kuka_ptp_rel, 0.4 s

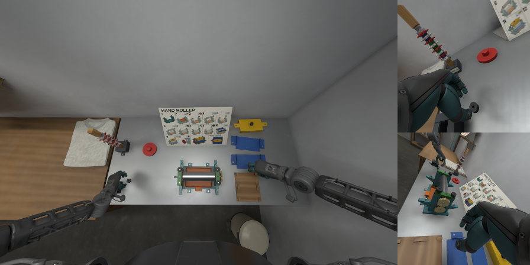R joints -5 92 -49 128 70 -12 -22, 276 -293 1004, 0 1 -100, 54 84 1, 31, tips 15 24 125, 23 70 125, 6 70 125, -10 41 66. L joints -2 81 -74 107 -36 -41 132, 238 449 863, 1 0 -100, -97 -26 -1, 36, tips 15 -21 124, 24 -73 125, 7 -72 125, -10 -40 66. Torso joints 584. Base. Head 0 69. Camera 216 0 1722, 36 0 -93, 0 -100 0

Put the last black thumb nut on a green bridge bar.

R: PTP_REL {A1 0.02, A2 -0.05, A3 0.03, A4 -0.01, A5 0.01, A6 -0.05, A7 0.00}
R: GRIP(31.1)
L: PTP_REL {A1 -0.03, A2 -0.22, A3 0.11, A4 -0.36, A5 -0.02, A6 0.24, A7 0.12}
L: GRIP(36.1)
